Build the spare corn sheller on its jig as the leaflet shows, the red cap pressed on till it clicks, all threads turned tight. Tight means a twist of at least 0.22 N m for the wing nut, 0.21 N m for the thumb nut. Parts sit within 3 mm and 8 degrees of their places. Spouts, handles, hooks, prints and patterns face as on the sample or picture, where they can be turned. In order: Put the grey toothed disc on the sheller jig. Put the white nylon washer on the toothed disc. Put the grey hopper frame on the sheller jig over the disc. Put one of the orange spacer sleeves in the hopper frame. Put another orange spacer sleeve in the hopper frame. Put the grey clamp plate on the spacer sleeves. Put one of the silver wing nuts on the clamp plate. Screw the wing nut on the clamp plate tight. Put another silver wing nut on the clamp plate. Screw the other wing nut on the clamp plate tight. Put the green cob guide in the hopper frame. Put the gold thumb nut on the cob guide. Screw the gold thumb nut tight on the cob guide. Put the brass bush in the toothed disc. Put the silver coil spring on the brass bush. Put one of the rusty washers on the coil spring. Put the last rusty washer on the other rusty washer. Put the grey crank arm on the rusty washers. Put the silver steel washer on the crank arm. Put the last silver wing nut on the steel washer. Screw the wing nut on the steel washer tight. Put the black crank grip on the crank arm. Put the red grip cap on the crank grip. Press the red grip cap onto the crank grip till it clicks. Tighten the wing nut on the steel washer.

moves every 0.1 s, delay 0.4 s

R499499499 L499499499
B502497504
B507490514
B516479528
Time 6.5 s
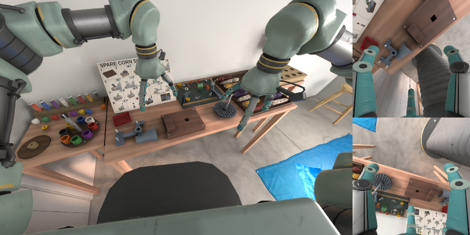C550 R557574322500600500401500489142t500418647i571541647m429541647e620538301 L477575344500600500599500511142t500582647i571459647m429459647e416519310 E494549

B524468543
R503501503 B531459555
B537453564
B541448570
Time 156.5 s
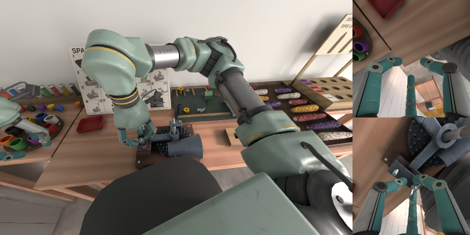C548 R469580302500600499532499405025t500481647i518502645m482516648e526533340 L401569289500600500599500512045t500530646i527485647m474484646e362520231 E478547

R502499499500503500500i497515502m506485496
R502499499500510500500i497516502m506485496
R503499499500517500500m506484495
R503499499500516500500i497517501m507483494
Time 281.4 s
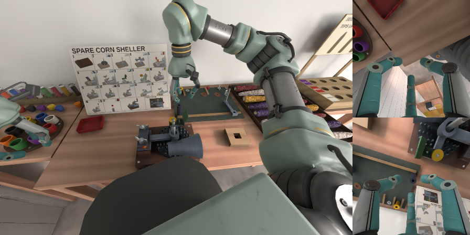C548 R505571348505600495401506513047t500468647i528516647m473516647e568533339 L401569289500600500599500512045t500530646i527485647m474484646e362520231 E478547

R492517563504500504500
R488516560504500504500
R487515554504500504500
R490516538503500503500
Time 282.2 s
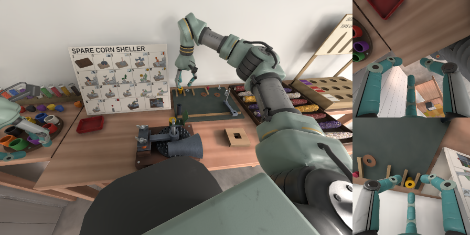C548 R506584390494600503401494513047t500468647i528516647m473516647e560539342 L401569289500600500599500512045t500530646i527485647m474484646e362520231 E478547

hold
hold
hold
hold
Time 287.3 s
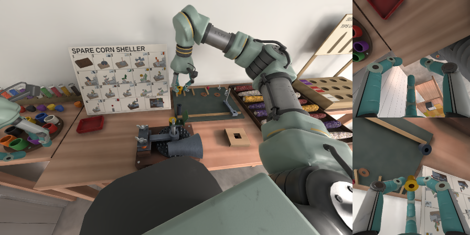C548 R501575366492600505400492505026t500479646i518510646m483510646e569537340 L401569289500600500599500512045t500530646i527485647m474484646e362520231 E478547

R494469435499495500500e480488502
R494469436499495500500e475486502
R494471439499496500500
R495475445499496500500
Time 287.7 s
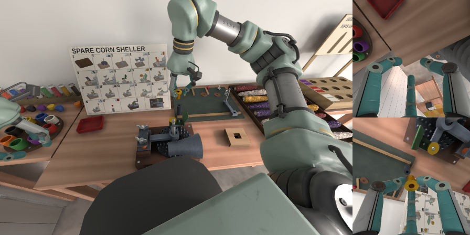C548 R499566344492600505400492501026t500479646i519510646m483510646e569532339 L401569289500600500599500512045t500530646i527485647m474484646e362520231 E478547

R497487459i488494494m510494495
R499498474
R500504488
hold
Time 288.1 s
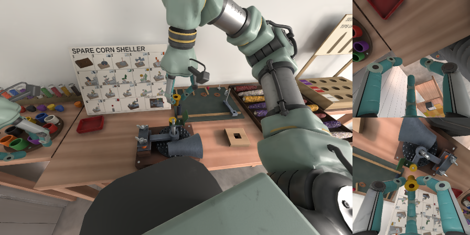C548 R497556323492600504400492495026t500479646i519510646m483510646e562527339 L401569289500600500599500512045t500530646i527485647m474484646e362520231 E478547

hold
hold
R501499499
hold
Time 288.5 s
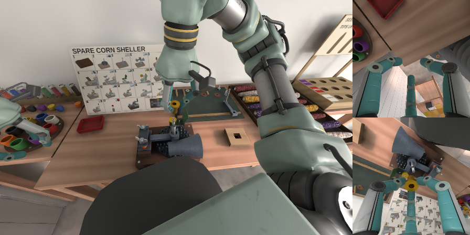C548 R496553312492600503401493493026t500479646i519510646m483510646e556526340 L401569289500600500599500512045t500530646i527485647m474484646e362520232 E478547

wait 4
R500503495
R499507492499500499500
R498510491
R499510493
R500510496
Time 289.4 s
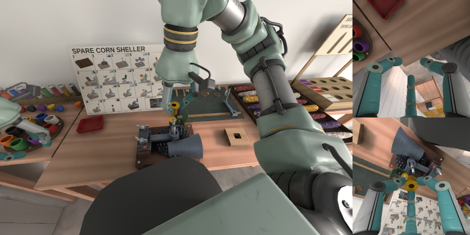C548 R496554312492600503401492493026t500479646i518510646m483510646e555526340 L401569289500600500599500512045t500530646i527485647m474484646e362520231 E478547

R501509498
hold
Rt500509496i489494495m511496495
hold
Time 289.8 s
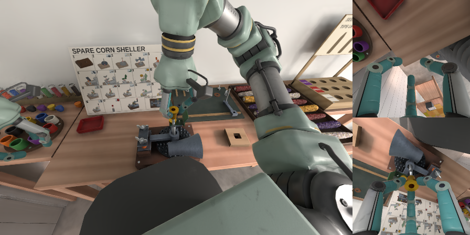C548 R495557310493600502400493493026t500479646i518510646m483509646e553528341 L401569289500600500599500512045t500530646i527485647m474484646e362520231 E478547

R501499499
hold
hold
R501507499
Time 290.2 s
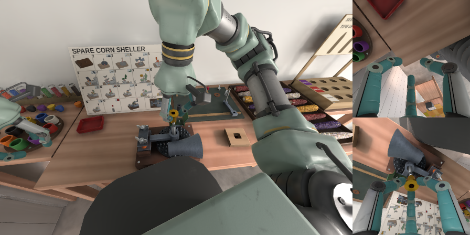C548 R495559309493600502400493493026t500479646i518510646m483510646e552530341 L401569289500600500599500512045t500530646i527485647m474484646e362520231 E478547

R501516499
R501525499
R501528500
R501529500
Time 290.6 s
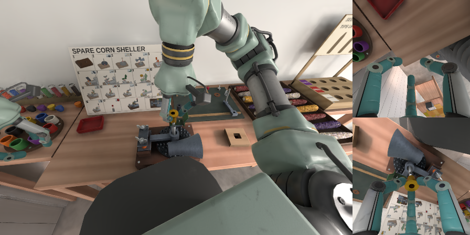C548 R495560309493600502400493493026t500479646i519511646m483510646e553531341 L401569289500600500599500512045t500530646i527485647m474484646e362520231 E478547

R501529499
R501527499
R501524499
R501515499
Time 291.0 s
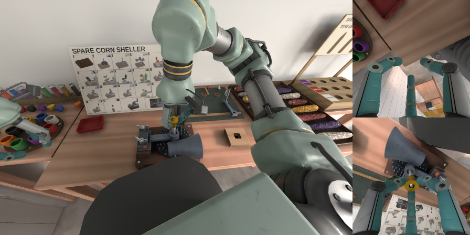C548 R495568309493600502400493493026t500479646i519511646m483510646e553536343 L401569289500600500599500512045t500530646i527485647m474484646e362520231 E478547

hold
hold
hold
hold
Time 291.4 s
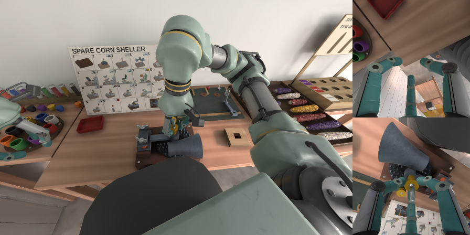C548 R495577309493600502400493493026t500479646i519511646m483510646e553544344 L401569289500600500599500512045t500530646i527485647m474484646e362520231 E478547

hold
hold
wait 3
Ri488493494m510497496
Rt500505498m509497497
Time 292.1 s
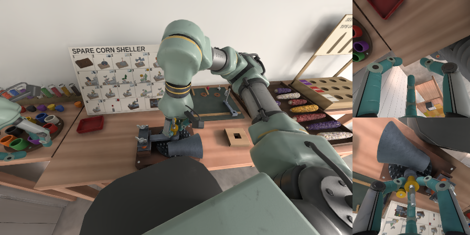C548 R495578309493600502400493493025t500480646i519511646m483510646e553545344 L401569289500600500599500512045t500530646i527485647m474484646e362520231 E478547

Rt500500501i497498499m503497499
hold
R501497500i497499499
R501496500t500502499
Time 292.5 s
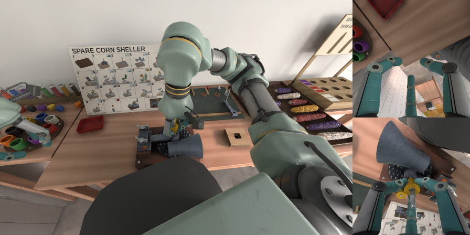C548 R495578309493600502400493493016t500484644i514508644m488508644e553545344 L401569289500600500599500512045t500530646i527485647m474484646e362520231 E478547

hold
R502497500i496498498
R502498501
Rt500502499m504499498
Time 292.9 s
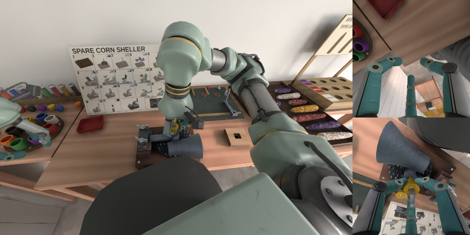C548 R495578309493600502400493493017t500483645i515508645m487507645e553545344 L401569289500600500599500512045t500530646i527485647m474484646e362520231 E478547

R502499501t500503499i495497498m504498498
R502501500t500504498i493496497m505497497
R502502500i492495496m505496497
hold
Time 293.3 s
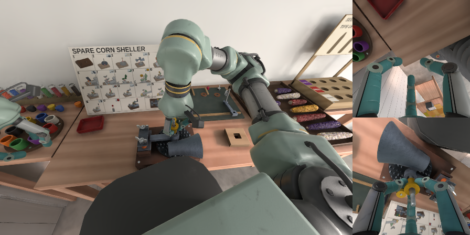C548 R495577310493600502400493493017t500483645i515508645m487507645e554545344 L401569289500600500599500512045t500530646i527485647m474484646e362520231 E478547

R501501500
hold
Rm505497498
R502500500
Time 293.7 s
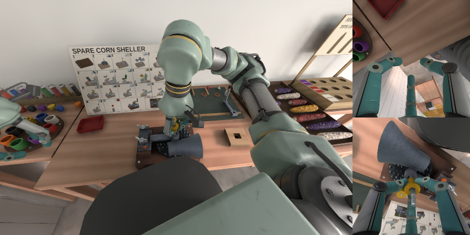C548 R496578310493600502400493493015t500485644i515508645m488507644e554545344 L401569289500600500599500512045t500530646i527485647m474484646e362520231 E478547

Rm505498498
hold
hold
hold
hold
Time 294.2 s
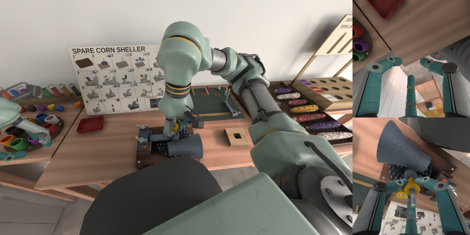C548 R495578310493600502400493493015t500484644i515508645m489507644e554545344 L401569289500600500599500512045t500530646i527485647m474484646e362520231 E478547

hold
R502500501
R502501502
R502502502
R501503502
R501503502
R502503502
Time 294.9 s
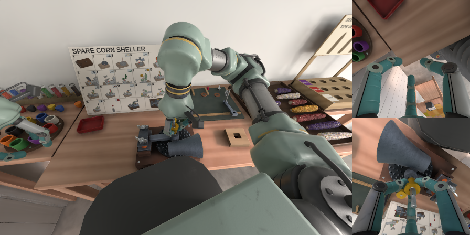C548 R496578310493600502400493493015t500485644i515508645m489507644e554545344 L401569289500600500599500512045t500530646i527485647m474484646e362520231 E478547

R502503502500500500500
R502504501i491496497m503498498
hold
R502503501i490495496
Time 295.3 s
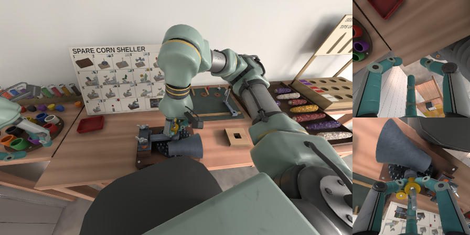C548 R495579310493600502400493493015t500485644i516508645m490507644e554546344 L401569289500600501599500512045t500530646i527485647m474484646e362520232 E478547

Rt501502499
hold
R502502501t501502499i491496496
Rt501502499
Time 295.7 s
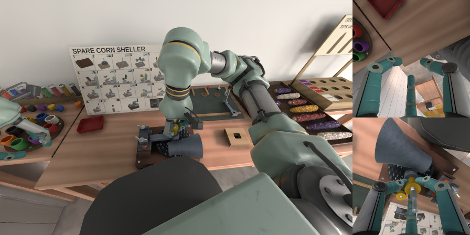C548 R495580310493600501400493493015t500485644i517508645m490507644e555547344 L401569289500600500599500512045t500530646i527485647m474484646e362520232 E478547

Rt501502499m502499499
Rt501502499
Rt501502500
Rt501502500i490495496
Rt501502500
Rt501502499
Rt501502499
Rt501502499
Rt501502499m501500500
Rt501502499
Rt501501500i493496497
R501500499i497499499m501500500
R501499497t500499500i501500500m499500500
R501499496500500498500t500498500i502501500m498501500
R501499497499500496500t500497500i503502500m497502500
R501499498499500495500t500496500i504502500m497502500
R500499499499500495500t500489501i507505501m488507501
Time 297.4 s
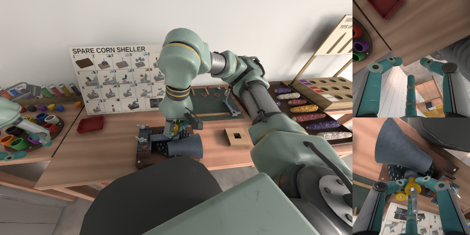C548 R495581311493600501400493493015t500485644i517509645m490507644e555547344 L401569289500600500599500512045t500530646i527485647m474484646e362520232 E478547

Rt500489502m488506502
R501500499
R501501499t500496501i502502501m495502501
R501502499
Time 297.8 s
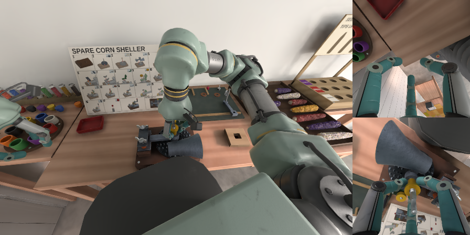C548 R495580309497600501400497493022t500482644i520510645m487509644e553546344 L401569289500600500599500512045t500530646i527485647m474484646e362520231 E478547

R501503499
R501504499i501500500
R501505500
R501506500
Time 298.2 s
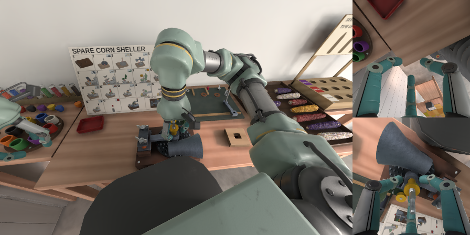C548 R495581309500600500400500493042t500471646i525514646m476514646e552545344 L401569289500600500599500512045t500530646i527485647m474484646e362520231 E478547

R501506500
R501505499
R501503499
hold
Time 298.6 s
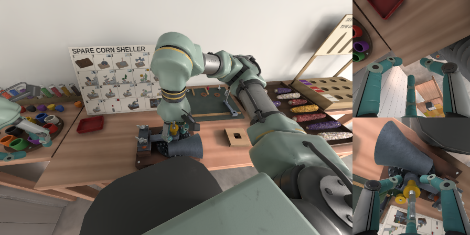C548 R495582309499600500400499493044t500470646i526515647m474515646e552546344 L401569289500600500599500512045t500530646i527485647m474484646e362520231 E478547

hold
hold
Rt500504500i496498500m503498500
hold
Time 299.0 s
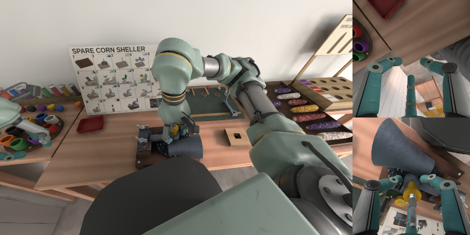C548 R495584309499600500400499493044t500470646i526515647m474515646e552548344 L401569289500600500599500512045t500530646i527485647m474484646e362520231 E478547

Rt500504500i496498500m503498500
Rt500504500i496498500m503498500
Rt500504500i496498500m503498500
Rt500501500i499499500m500499500
Rt500505498i493496497m505497498
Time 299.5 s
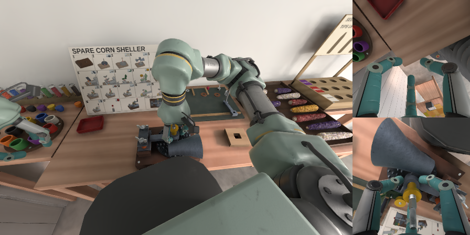C548 R495585310499600500400499493038t500473646i523513647m477514646e552548344 L401569289500600500599500512045t500530646i527485647m474484646e362520231 E478547

Rt500510496i487492494m511494495
Rt500511495i486492493m512494494
Rm510494495
Rt500509496i488493494m509495496
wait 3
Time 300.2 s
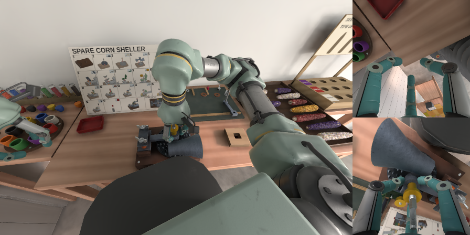C548 R496585309499600500400499493030t500476646i520512646m481510645e552548344 L401569289500600500599500512045t500530646i527485647m474484646e362520231 E478547

hold
R500498498
hold
hold
R500499498t500510496i488492494m510495496
Rt500512495i486491493m512494494
Rt500514494i484490491m514493493
Ri484490491m515492493
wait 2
R500498498
hold
R500498497
Rt500512495i487492493m512494494
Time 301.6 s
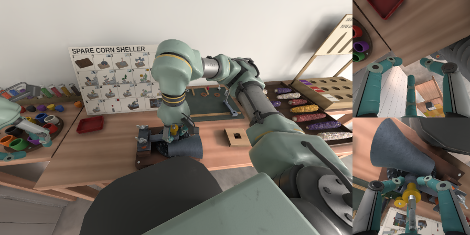C548 R495585309499600500400499493029t500476646i519511646m481510645e551548344 L401569289500600500599500512045t500530646i527485647m474484646e362520231 E478547

R500498497t500514494i485491492m514493493
Rt500512495i487491493m512494494
Rt500514494i486490492m514493493
R501498498t500512495i487491493m512494494
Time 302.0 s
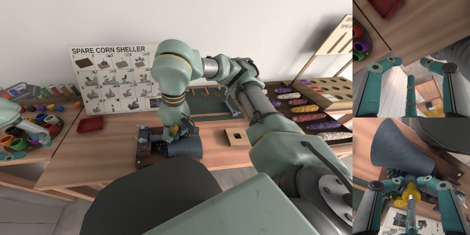C548 R495585309499600500400499493029t500476646i519511646m481510645e551548344 L401569289500600500599500512045t500530646i527485647m474484646e362520231 E478547

Rt500510496i490493495m510496496
hold
hold
Ri490492495
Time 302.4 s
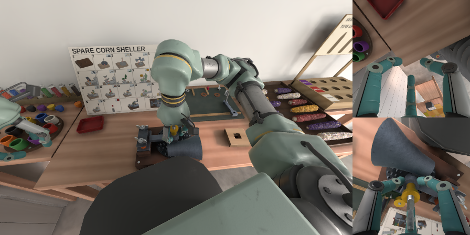C548 R495585308499600500400499493029t500476646i519511646m481510645e551548344 L401569289500600500599500512045t500530646i527485647m474484646e362520231 E478547

hold
Rt500511496i489491494m512494495
Rt500513495i487490493m514493494
Rt500514494i485489491m516492492
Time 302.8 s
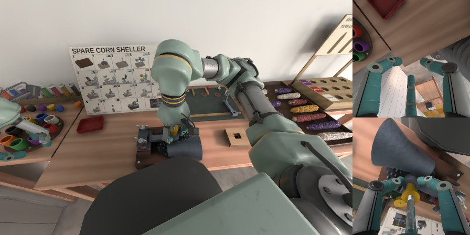C548 R495585308499600500400499493030t500476646i519511646m480510645e551548344 L401569289500600500599500512045t500530646i527485647m474484646e362520231 E478547

R502498499
hold
Rt500509496i490491495m510495495
R503498499t500510496m511495495
Rt500511495i488490493m513494494
Rt500513495i485488492m515492493
R502498499t500513494i484488491m515491492
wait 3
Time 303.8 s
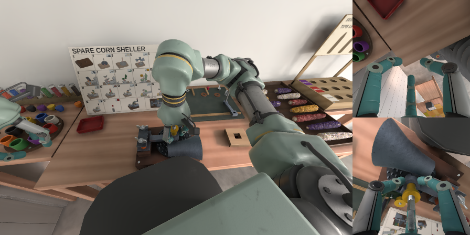C548 R496585308499600500400499493030t500477646i520512646m481511645e552548344 L401569289500600500599500512045t500530646i527485647m474484646e362520231 E478547

R502498500
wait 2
R501498500
R501498500t500511495i486488492m514493493
Rt500513494i484487491m515492492
Rt500511496i487489493m512493494
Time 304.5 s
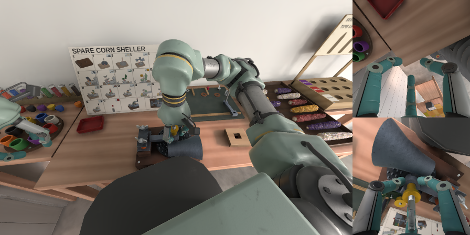C548 R496585309499600500400499493029t500477646i520512646m481511645e552548344 L401569289500600500599500512045t500530646i527485647m474484646e362520231 E478547

Rt500509496i489490494m510494495
Rt500511495i487489492m512493494
Rt500506498i493495497m506497498
R501498500t500501500i499500500m501500500
R500494500t500499500i501501500m499501500
R500488500t500499500m499501500
R500480499
R501475499
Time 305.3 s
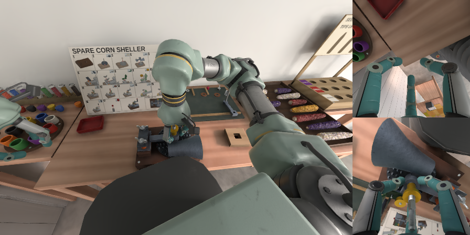C548 R496585309499600500400499493030t500477646i521512646m481511645e552548344 L401569289500600500599500512045t500530646i527485647m474484646e362520231 E478547

R501474499t500499500i501500500m499500500
R501477499i501501500m498501501
R501483499t500498500m497501501
R501490499i501501500
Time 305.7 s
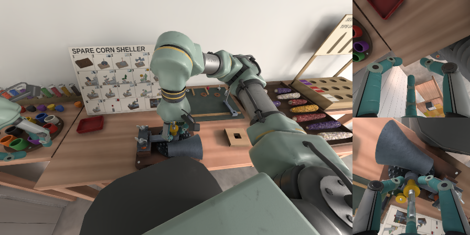C548 R495581309499600500400499493033t500475646i522513646m480512645e551546344 L401569289500600500599500512045t500530646i527485647m474484646e362520231 E478547

R501495499
Rm499501500
hold
hold
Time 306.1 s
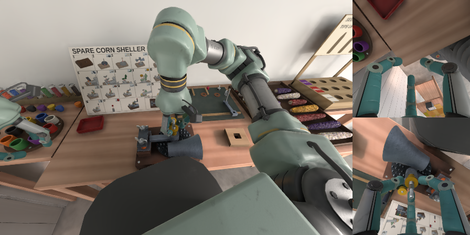C548 R495574309499600500400499493036t500474646i523513646m478513646e551540343 L401569289500600500599500512045t500530646i527485647m474484646e362520231 E478547

Rt500508500i493496500m507496500
Rt500511500i490494500m510494500
Rt500506500i495497500m505497500
Rt500506497i492495496m508495496
Rt500503500i497498500m503498500
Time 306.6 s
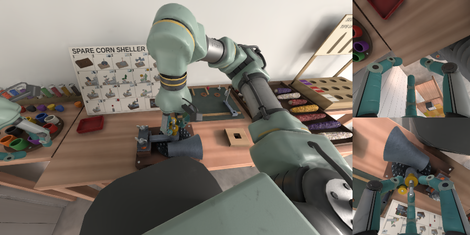C548 R495573309499600500400499493038t500473646i523513646m477513646e551539343 L401569289500600500599500512045t500530646i527485647m474484646e362520231 E478547

Rt500505498i493496497m507496497
Rt500512494i485491491m515491491
Rt500500501i501501501m499501501
Rt500500501i495498498m504498498
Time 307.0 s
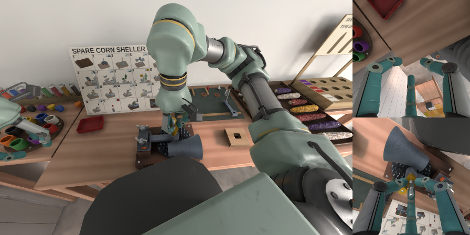C548 R495573309499600500400499493019t500483646i515509646m485509646e551539343 L401569289500600500599500512045t500530646i527485647m474484646e362520231 E478547

Rt500507497i487494493m512494493
Rt500511494i484491490m516492490
Rt500507496i487493492m513494493
Rt500504498i490495494m510496495
Rt500502498i492497495m508497496
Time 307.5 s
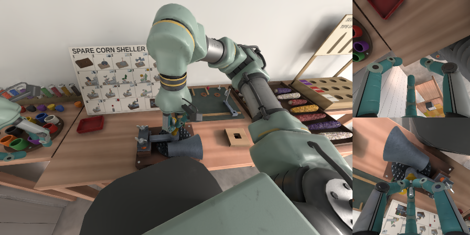C548 R495573309499600500400499493009t500488644i511506645m489505644e551539343 L401569289500600500599500512045t500530646i527485647m474484646e362520231 E478547

R501500499t500501499i493498496m507498496
R501503500i494498497m506499497
R501505499i492497496m507498496
R501507499t500504498i490496495m509497495
R502508499t500505498i489496495m510497496
Rt500506498i488495494m511496495
Rt500506497i487495493m513496493
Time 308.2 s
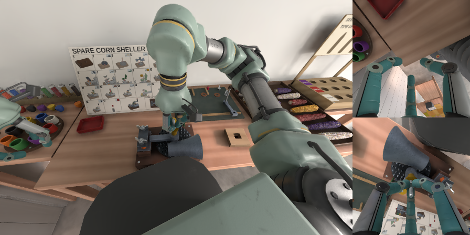C548 R495573309499600500400499493006t500489644i510505644m490504644e551539343 L401569289500600500599500512045t500530646i527485647m474484646e362520231 E478547

R501505500t500505498m513496494
Rt500504498i489496494m512497494
hold
hold
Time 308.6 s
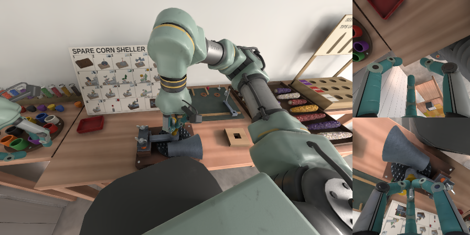C548 R495574309499600501400499493005t500490643i509504643m490504643e551540344 L401569289500600500599500512045t500530646i527485647m474484646e362520232 E478547

R500506499
R500507499t500505498i487495493m513496493
R500508498i486495493m514496493
R501508498t500507497i487494493m513494493
R502509498i486493492
R503510499
R502511500
R501511501
R501512500t500507496m514494492
R501513500t500508496i486493492m515494492
Ri485493491
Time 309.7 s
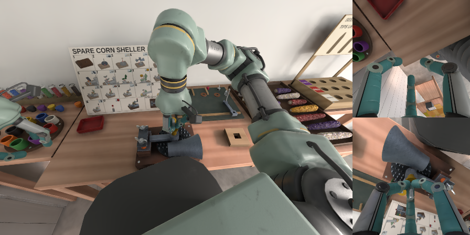C548 R495574309499600501400499493004t500491642i509504643m490503643e551541344 L401569289500600500599500512045t500530646i527485647m474484646e362520232 E478547

Rt500510495i483492489m517492489
Rt500512494i481491488m519491488
Ri480490488m520491488
Rt500513493i479489486m521490486
hold
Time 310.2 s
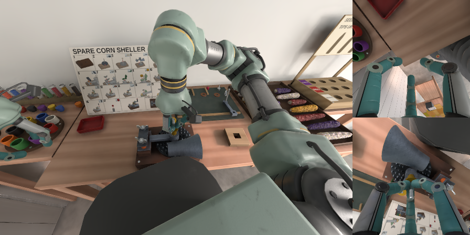C547 R501575309499600501400499493003t500491642i509504642m491503642e557541344 L407570290500600501599500511045t500530646i527485647m474484646e368521233 E478547

R501509499t500507497i489494494m511495494
R502503499t500500501i499500500m501500500
R502499499t500498500i501501500m499501500
R501497499t500499500
R501497499
hold
R501499499m501499500
R501501499
R501503499i498499499
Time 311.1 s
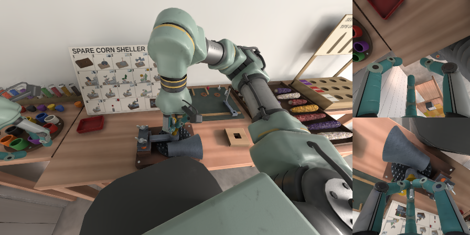C548 R495574309499600500400499493007t500489642i511505643m489504642e551540343 L401569289500600500599500512045t500530646i527485647m474484646e362520232 E478547

R500504499m502499499
R500504499
R501505498
R502506498i498499500
